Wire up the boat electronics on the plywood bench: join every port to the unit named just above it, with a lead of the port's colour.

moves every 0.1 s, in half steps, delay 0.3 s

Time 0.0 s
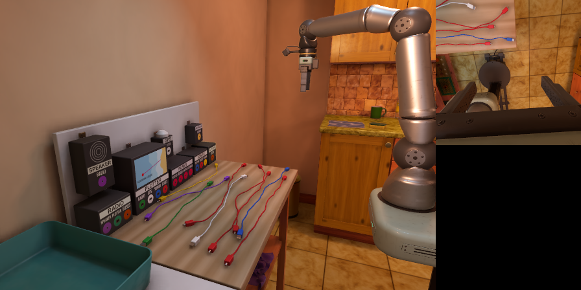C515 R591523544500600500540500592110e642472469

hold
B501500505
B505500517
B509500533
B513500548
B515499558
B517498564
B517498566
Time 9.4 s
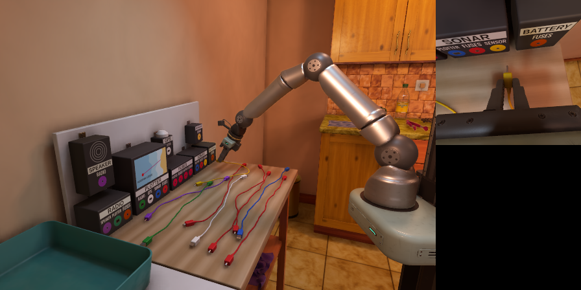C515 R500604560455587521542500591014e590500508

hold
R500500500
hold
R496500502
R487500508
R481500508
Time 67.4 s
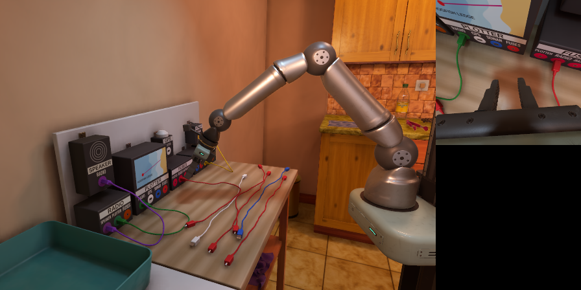C515 R473592480449586500499500600031e579493474

R517524389500458500500
R516536395500464498500
R511540420500474498500
R506538453500484500500
R504526479
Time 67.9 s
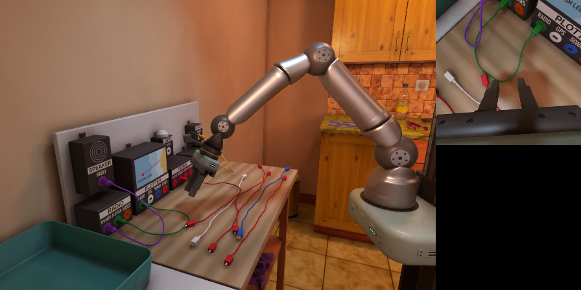C515 R478595448455586478456499590031e578494475

R501512494498498500500
hold
hold
hold
R504518498500500500494
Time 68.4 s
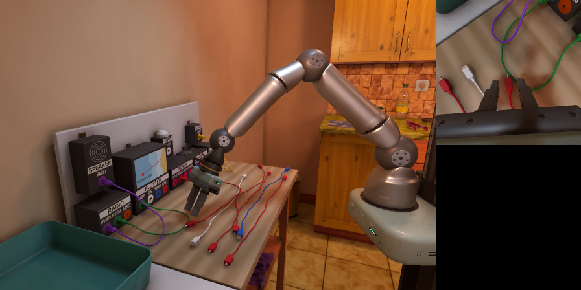C515 R479603435458587472444500583031e573499474

R506534497500498500500
R504538498
R500532500
R500520500
hold
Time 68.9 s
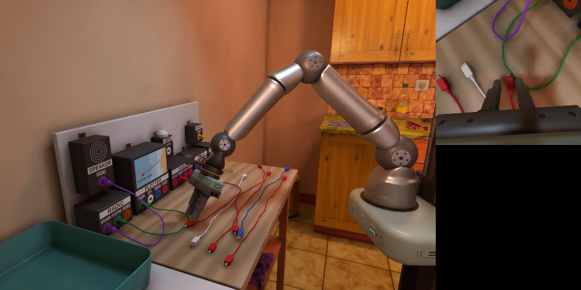C515 R480607435459587472444500583025e572501475

hold
R500500500500500500475
hold
hold
hold
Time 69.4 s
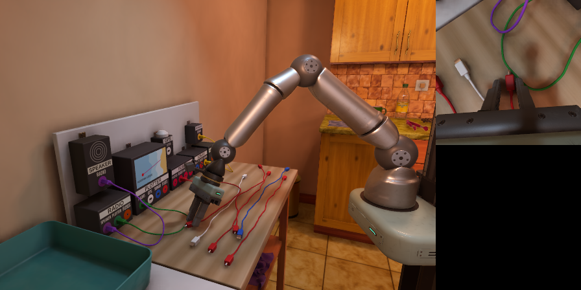C515 R480612435459586471443500582025e570503475

hold
hold
R498482500500502500500
R494464503500506498500
R483446510496520497500
R468438518491536495500
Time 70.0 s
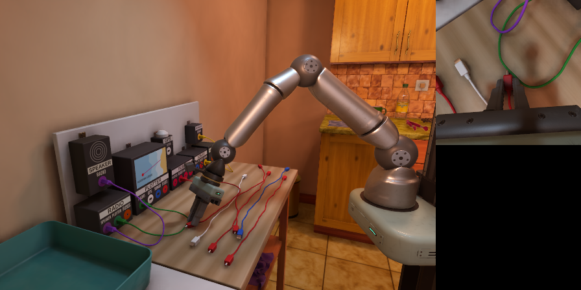C515 R480611435459587471444500583014e570503475

R449444528489546495500
R433462532485552496500
R425482531486554498500
R423496527486556500500
R423514511486556502500
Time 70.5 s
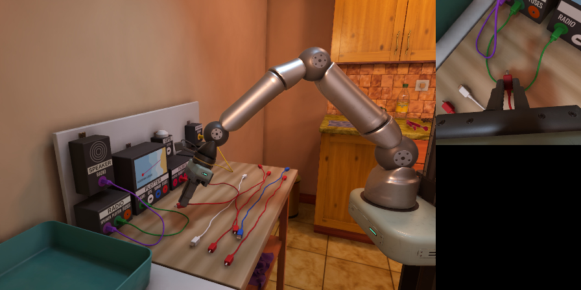C515 R471597440454586478471508595014e573498469

R423528495486554502500
R431538476486550504500
R443542462489542505500
R460536465495528505500
R475526473498514502500
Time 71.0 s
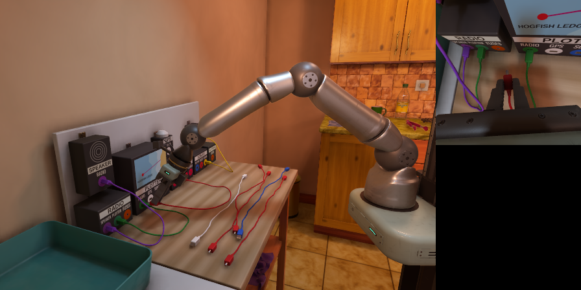C515 R450599443447585492522523595014e563509456

R488512487
hold
hold
hold
R491500505
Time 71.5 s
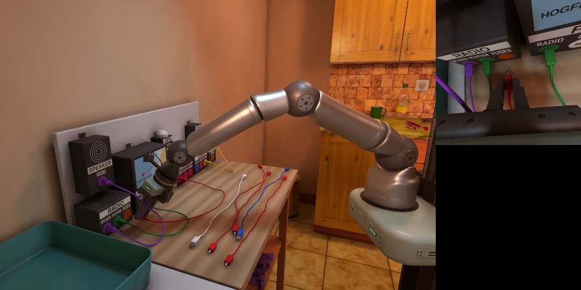C515 R442606436444583498538527588014e557521443

R481500508
R479502511
R481500508
R483500508
R485502506
R485500508500502502500
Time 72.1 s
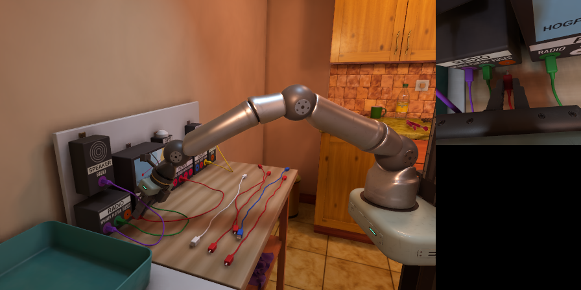C515 R439606438445583498538527588014e555524444

R483500508
R479502511500500504500
R479502511
hold
R485502508
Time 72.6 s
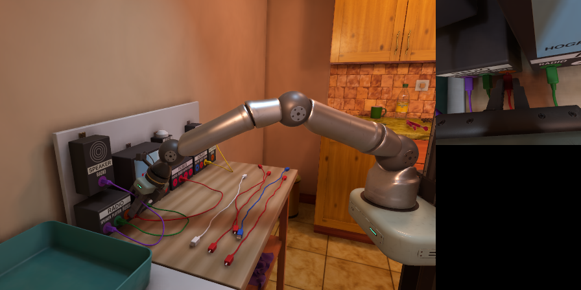C515 R435606439445583499539527588014e553529445

hold
hold
R494502503
R502500498
R504500498
hold
